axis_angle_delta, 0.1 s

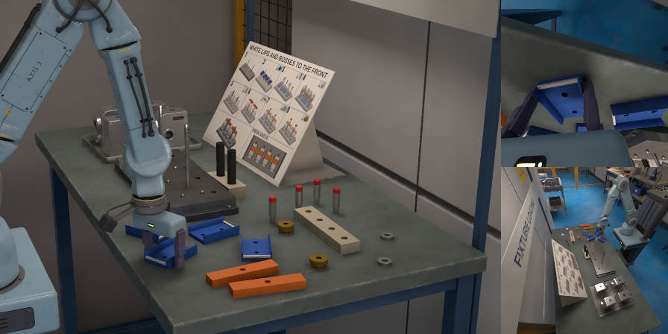R 377 -45 14, 1 0 -100, -47 88 0, 69. Base. Camera -53 -1456 707, 39 86 -33, 91 -41 0

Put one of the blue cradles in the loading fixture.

position: 0.0 0.0 0.0; rotation: -0.99 -0.16 -0.01 0.3
